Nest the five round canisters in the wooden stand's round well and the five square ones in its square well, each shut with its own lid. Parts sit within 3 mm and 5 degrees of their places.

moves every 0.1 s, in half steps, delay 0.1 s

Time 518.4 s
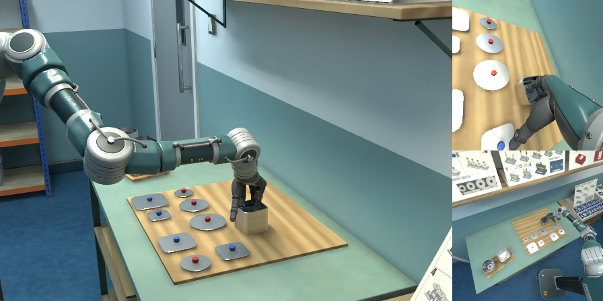C518 R509651579491599488530514594096t516472616i523579628m504636617r483577624l473535555e435593526

Ri501499500m502506495l499501499
hold
R498494501
R499486502
R499478502m502507496r499496499
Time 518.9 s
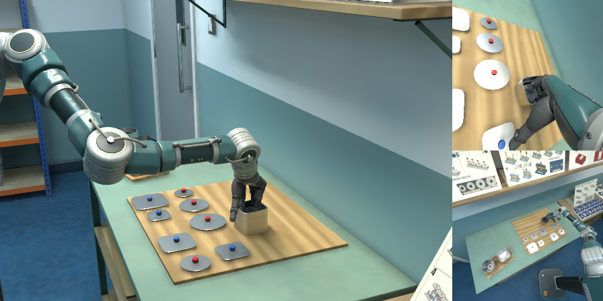C518 R509651579490599488531515594096t516472616i524578628m505636617r483577624l472536554e435593526

R497474503i500498500
R497478503i500497500m502507495
R499486502r500495499
R499492502m502507494
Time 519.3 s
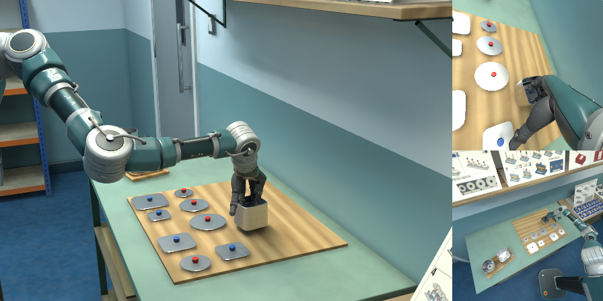C518 R508647579490599487531515594096t516472616i523578628m505636618r483577624l472536554e435591525

hold
Rm502508494
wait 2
R497484503
R494470508
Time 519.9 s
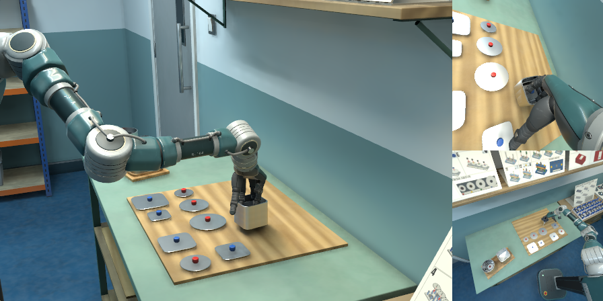C518 R509646579490599487530515594096t516472616i523577628m505636617r483577624l472536554e435591525

R484456519m501508494
R473448532m501509493e502500499
R458448552500498500500e496514509
R446458570
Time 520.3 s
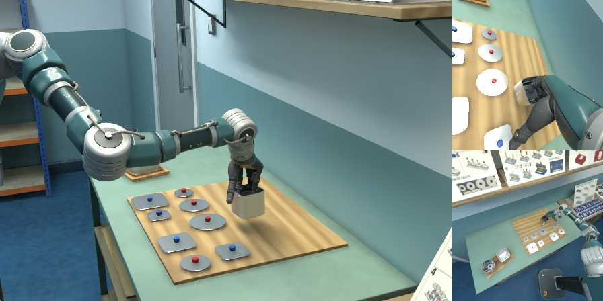C518 R506638582490599487530515594096t516472616i523577628m505636617r483578624l472536554e435590524

R439468582i501498500m502509493
R435478585r500494500
R435484585502498499500
R435486585
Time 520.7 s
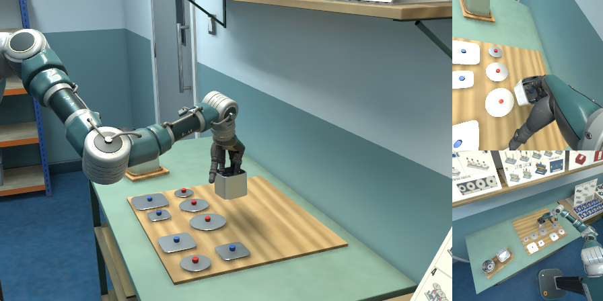C518 R493632598490599487530515594096t516472616i524578628m505636617r483578624l472536554e434592526

R433486585502498501500r500494499
R433484585502498501500m502510492
R433484585502498499500
R433486585502498499500i501498500
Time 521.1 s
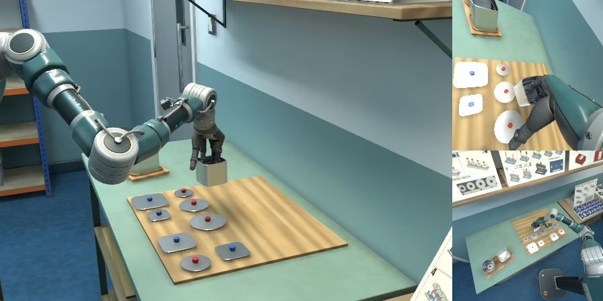C518 R479629617490599487528515595096t516472616i524578628m505636617r483578624l472536554e437594531

R433486585
R435484585502496501500
R435484583
R435484583502498499500i501498500r500493499
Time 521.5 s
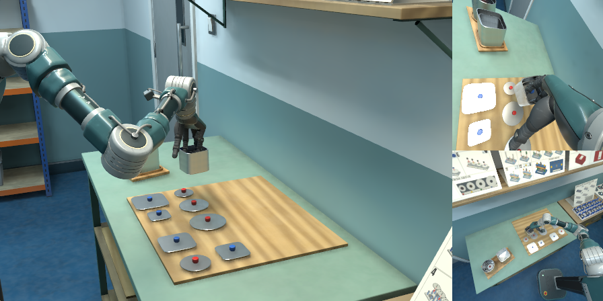C518 R465627635490599487526515595096t516472616i524578628m505636617r483578624l472536554e444595541

R433484583502498499500m502510492
R433484583
R433486583502498499500m502511491
R433484583
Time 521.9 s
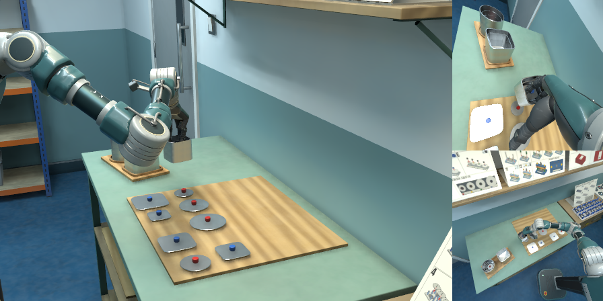C518 R451624653490599487525515596096t516472616i524578629m505636617r483578624l472536554e451592556

R433484583504498501500
R433484583504498501500i500498500
R432484582
R432484582502498501500
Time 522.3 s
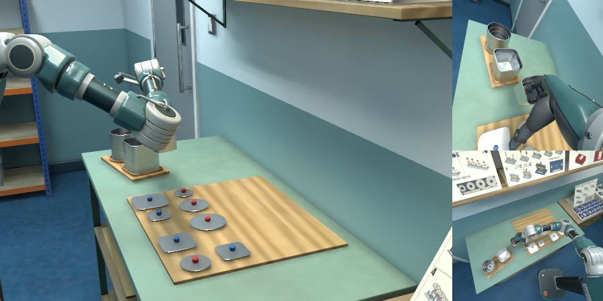C518 R438622671490599487523515596096t516472616i524578629m505637617r483578624l472536554e456589575

R430486582i501498500r501493499
R432488580504498499500
R441492569504498499500i501499500
R450498556r500493499
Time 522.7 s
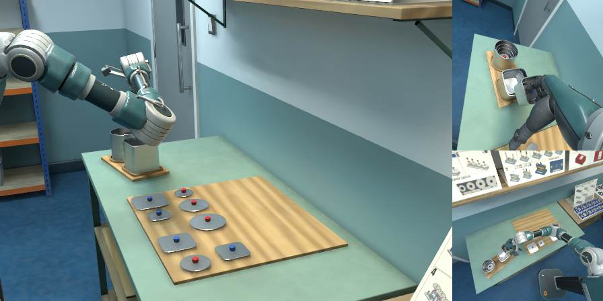C518 R424620689490599488522515596096t516472616i524578629m505637617r484578624l472536554e449594597

R466504538
R479506522
R490504509
R496502501m503511491
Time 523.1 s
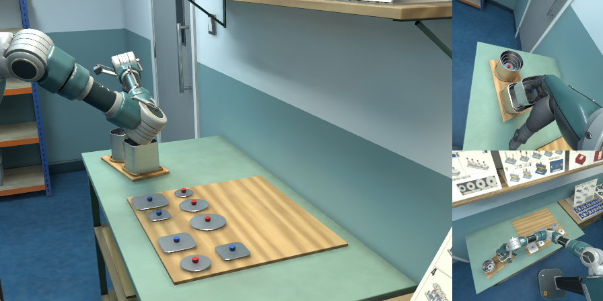C518 R416621699489599488521514597096t516472616i524579629m505637617r484578624l472536554e442597607

hold
hold
hold
R497510495500498500500
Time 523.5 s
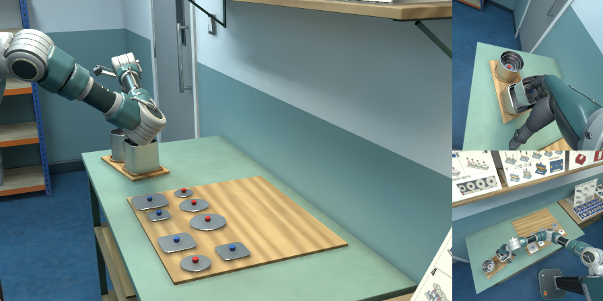C518 R416621699489599488521514597096t516472616i524579629m506637617r484578624l472536554e442597607

R497522490498498501500i501499500
R498538492
R497546497
R498552499
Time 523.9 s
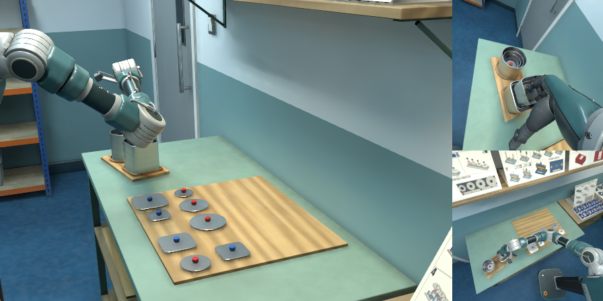C518 R416628698489599487521515597096t516472616i525579629m506638616r484578624l472536554e442598605

R498552499
R498552499m503511491
R497552497
R497548497
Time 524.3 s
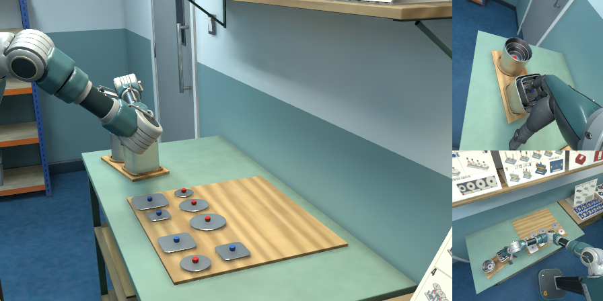C518 R416640698489598487520515597096t516472616i525580629m506638616r484579624l472536554e440602603

R497544497
R499530498
R499518496
R497508497
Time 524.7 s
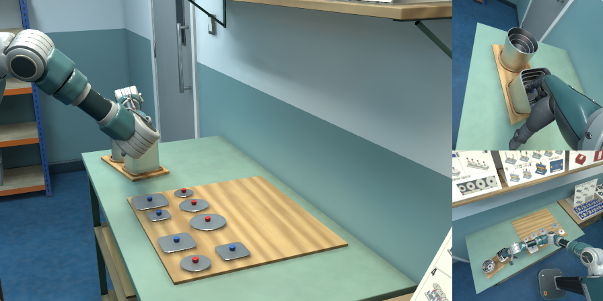C518 R416648698489598487521515597096t516472616i525580629m506638617r484579624l472536554e438605601

hold
R498500499
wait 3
Rm504510491
R499500496
R498500494
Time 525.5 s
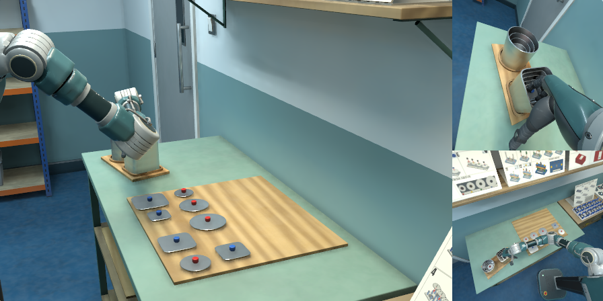C518 R416649698489599487521515597096t516472616i525580629m506638617r484579624l472536554e438605600

hold
Rm503510492
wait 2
Ri501507500m499501499r498511500
Ri500511499r500511500
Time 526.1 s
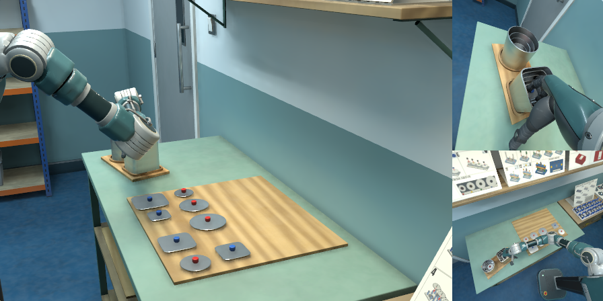C518 R416649697489599487521515597096t516472616i525579629m506638617r484579624l472536554e438605600

Ri499511499r501511500
Ri499511498r503511499
Ri500504500r502511499
Ri501500500r499505499
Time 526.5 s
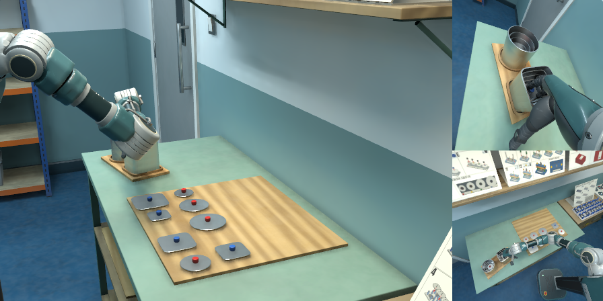C518 R416649697489599487521515597096t516472616i524591628m506638616r485591624l472536554e438605600

Ri501497501r498499500l499500501
hold
Ri500499500
Rl499500500
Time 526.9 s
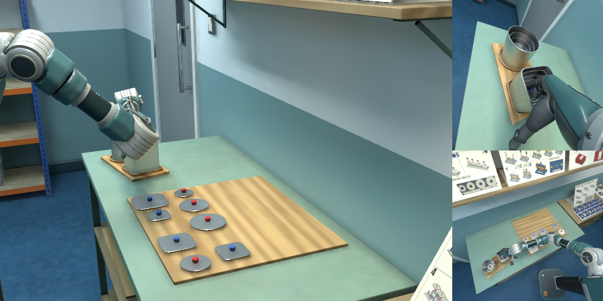C518 R416649697489599487521515597096t516472616i525592628m506638616r484595623l472536555e438605600

Rr500499500
hold
R498496499
R497482497
R498462494
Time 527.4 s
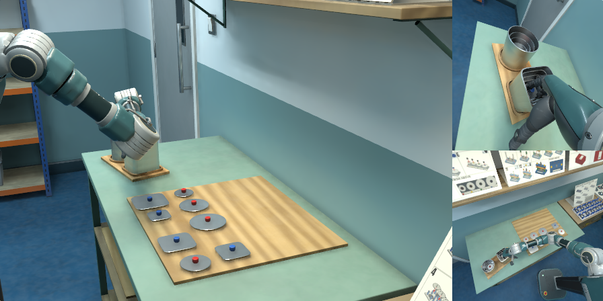C518 R416649697489599487521515597096t516472616i525591628m506638616r484594624l472536554e438605600

R498434494i498501499r501501500
R499416498i497504499r502501499
R503412503i497505498r503501499
R509418510r502501498
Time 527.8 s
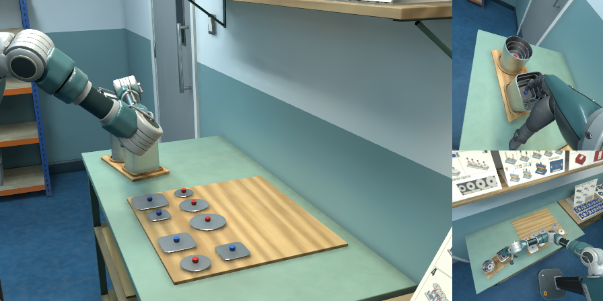C518 R416637697489599488521514597096t516472616i523592627m506638616r485594623l472536554e441602601

R513436511i499502499r502501499
R513456511i499500499
R508478506
R501490502
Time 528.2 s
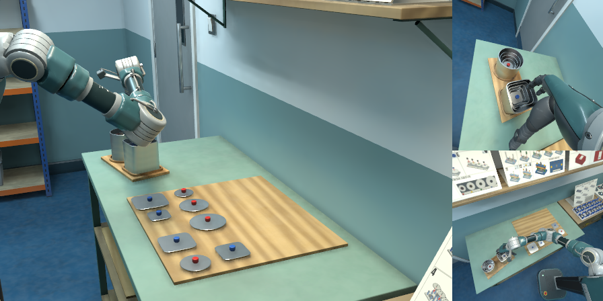C518 R419623699489599487521515597096t516472616i521595626m506638616r487595622l472536554e442597606

R498498499
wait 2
Rm500499501
Rt500504502i498503500m499478510r500493500
Rt500509505i496507500m499434506r500467491l500500501
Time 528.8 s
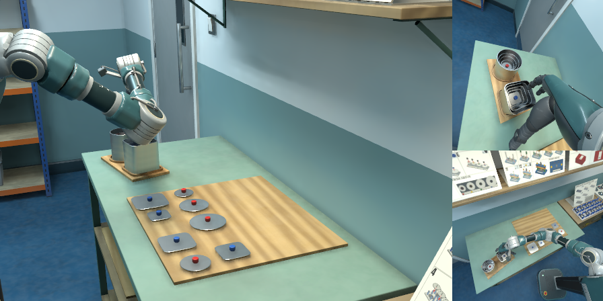C518 R419622700489599487521515597096t516472616i521595625m506638616r488595622l472536554e442597607

Rt499513506i495509499m500415477r502448468l503501503
Rt499512505i496507498m501432453r502456451l505502503
Rm503469457r502480457l506502503
Rr501496476l504502503
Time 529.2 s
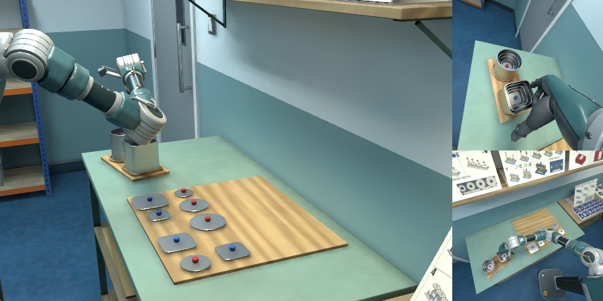C518 R419622700489599487521515597075t515486622i516604624m506546590r490541582l476537557e442597607

Ri500501500m500498493l502501501
Rm500500495r500499497l500501501
Rt500503501i500497501r500500498
R504496491t500511502i500488502
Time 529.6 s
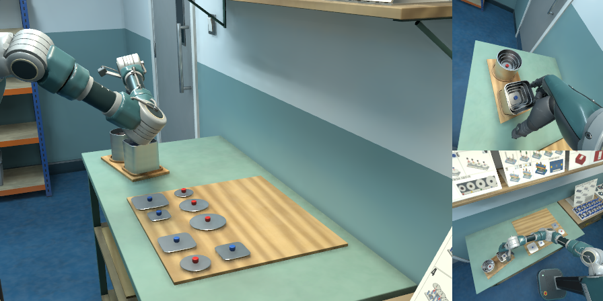C518 R419622700489599487521515597072t515488623i515606624m506543576r490540567l479539559e442597607

R515492480501502498500t500517502
R531500461i500487501
R548518444503504495500t500510500i500488500
R557534434505506495500t500509499i500489500
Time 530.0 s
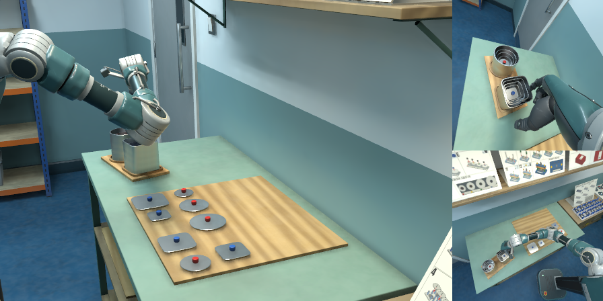C518 R424623695490599488522514597048t515504625i515591626m506543574r490540567l478539559e445596602

R560542429504508493500t500510500i500490500
R560546429504508493500t500511500i500489500
R560548429504508491500t500510500i500488500
R562548428504508491500t500509500i500489500
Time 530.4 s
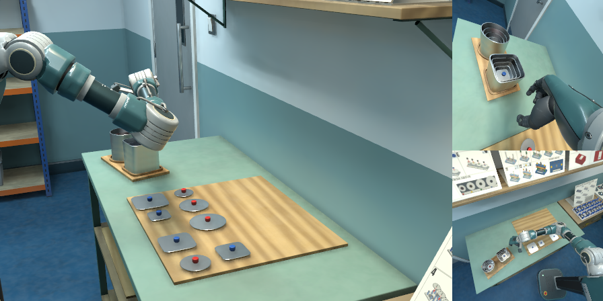C518 R438632680495600492528509596029t515516625i515577626m506543574r490540567l478539559e453593583

R560548429506508490500t500508500i500494500
R560550429506508490500t500502499i500495499r500500499
R560550429504508491500t501512497i501486496m500500498r500500497l501500498
R559552431502508493500t500501500i500498500m500501500r500500499l501500500
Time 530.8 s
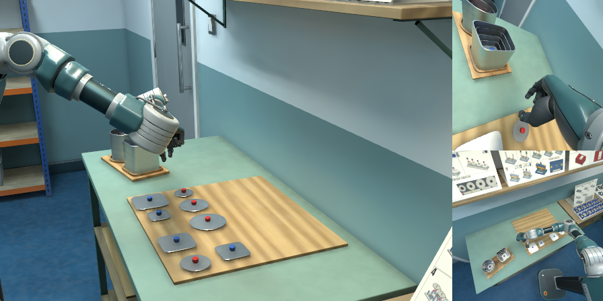C518 R451643665501600496534503594017t515523624i515568625m506543574r490540566l478539559e455589564

R554554437502506493500t501508499i501494499m500500499r500500499l500500499
R543548450503504495500t500496501i499507502m500500501r500500501l500500501
R526538466503504497500i499505501r500500501l500500501
R512524482501502498500
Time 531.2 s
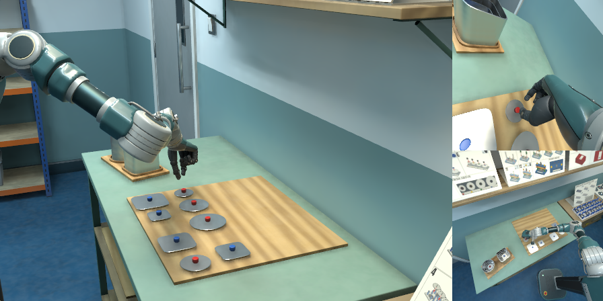C518 R462653653504600499538500593011t515528624i516564625m506543574r490540565l479539559e451590550

R502512493
hold
hold
hold
Re494510500
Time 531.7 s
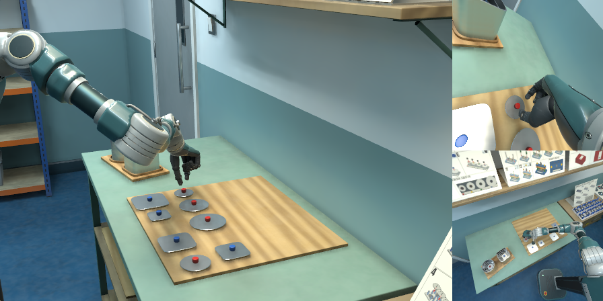C518 R464656652505600499538499592016t515525624i515568626m506543574r490540566l479539559e450591549

Re472536497
Re452560498
R496500499e438572501
Re434572509
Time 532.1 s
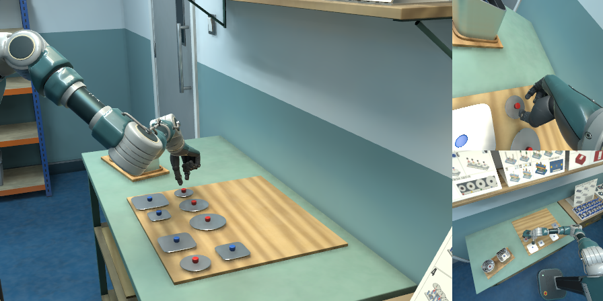C518 R464655652505600499538499592016t515525624i515568626m506543574r490540566l479539559e444598548

R496500499e432568516
Re430564524
Re427560531
Re427554537
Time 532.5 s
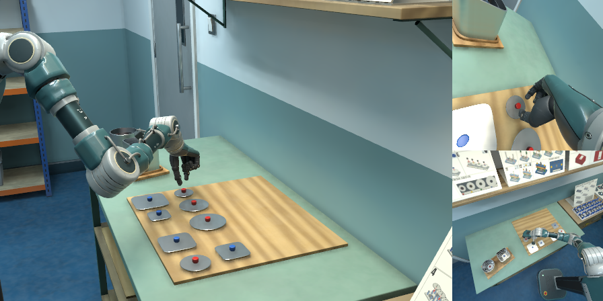C518 R464655652505600499538499592016t515525624i515568626m506543574r490540566l479539559e429613551

R496500499e427550546
R496500499498500501500e427544552
Re447528543
hold
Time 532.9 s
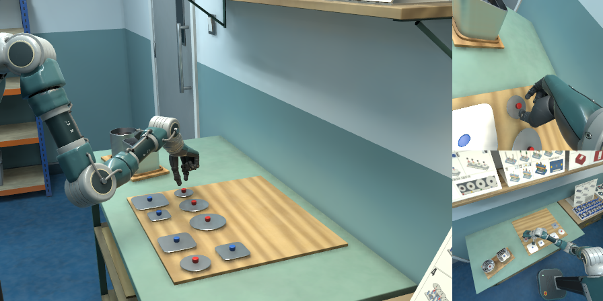C518 R464655652505600499538499592016t515525624i515568626m506543574r490540566l479539559e413624560

hold
R499500498
hold
hold
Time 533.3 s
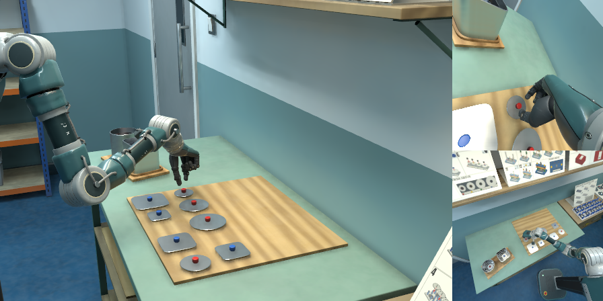C518 R464656652505600498538499592016t515525624i515568626m506543574r490540566l479539559e410625562

R498504499
R499512498
R501522498
R502528499
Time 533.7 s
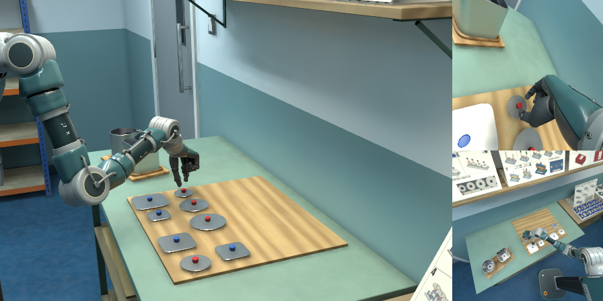C518 R464657652505600498538500592016t515525624i515568626m506543574r490540566l479539559e410625562

R499528498
R498520499
R498510499
R498504499
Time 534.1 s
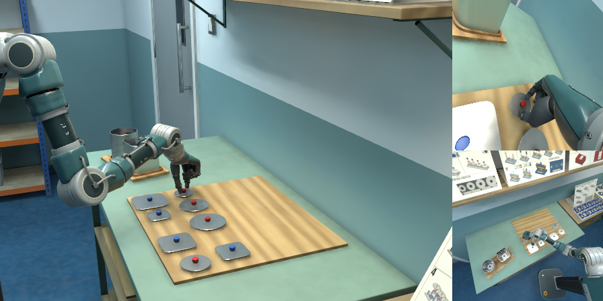C518 R464663652505600498539500592016t515525624i515568626m506543574r490540566l479539559e409625562

hold
hold
hold
Rt500504500i500495500
Rt500505500i500494500
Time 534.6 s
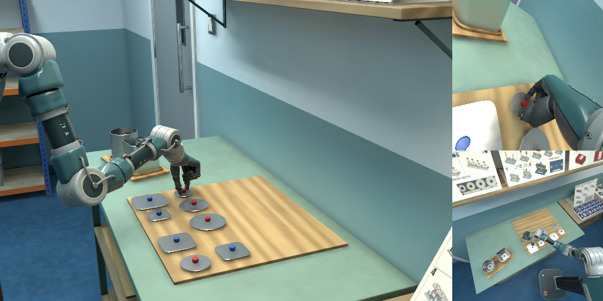C518 R464663652506600498538499592016t515525624i515568626m506543574r490540566l479539559e409625562

Ri500494500
Rt500504500i501494500
Rt500503500i501494500
Rt499503500i500498499
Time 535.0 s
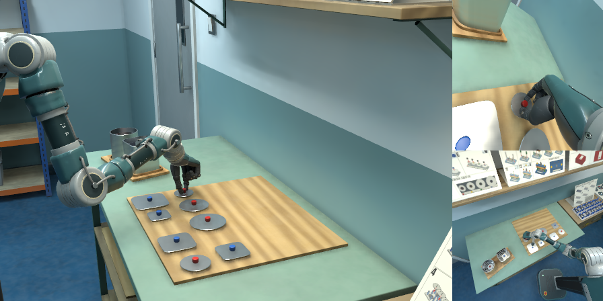C518 R464663652506600498539499592007t515531624i516561626m506543574r490540566l479539559e409625562

Rt500503500
Rt500502499i501495498
Rt501507498i502489498m500500498r500500498l500500499
Rt501511497i502485496m500500497r500500497l501500497
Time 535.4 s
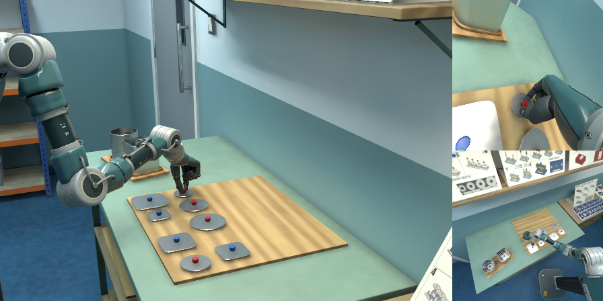C518 R464663652506600498539499592004t515532624i516559625m506543574r490540566l479539559e409625562

Rt501512497m500500497
Rt501513496m500500497r500500497l501501497
Rm500500497r500500497l501501498
Rm500500497l500500498
Rm500500497r500500497l500500498
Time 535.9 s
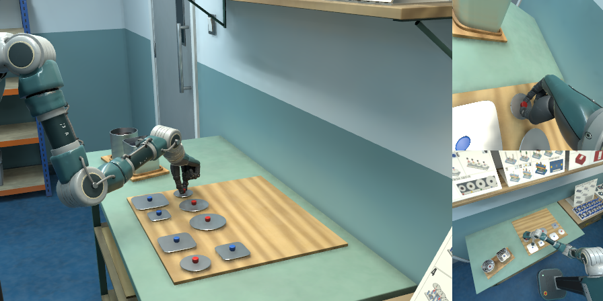C518 R464663652506600498538499592003t515532624i516557625m507544570r490540562l479540555e409625562

R498494501
R498478499m500500497r500501497l500501498
R498456501502498499500
R498432501m500500497r500501498l500501498
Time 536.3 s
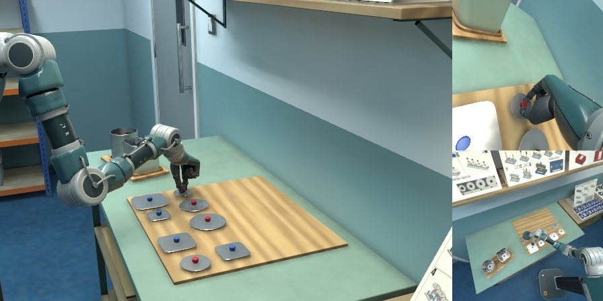C518 R464662652506600498538499592003t515532624i516557625m507544567r490540559l479540553e409625562

R493414506500496500500
R485404520500496500500e530494529
R473410538500496500500t502513496m500501498r499501499l500501499e529494548
R457426559498494501500e524494562
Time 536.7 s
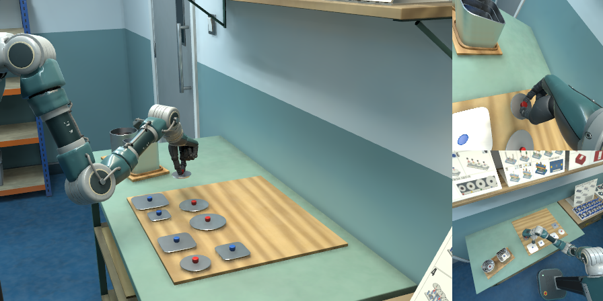C518 R463645654506600499536499593003t515532624i516557625m507544564r490541557l478541551e414624564

R447446574498494501500
R441468581500494500500r500501499
R437482584500494500500
R438490586500494500500
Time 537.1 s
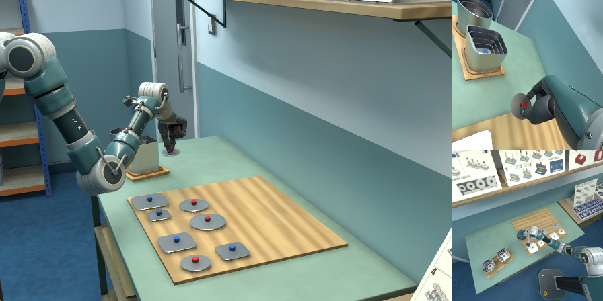C518 R452633669506600499532499595004t515532624i516557625m507545562r490542556l478542551e418623579

R436492589502494499500
R436492587502494499500
R436492587500494500500
R436492587500492500500
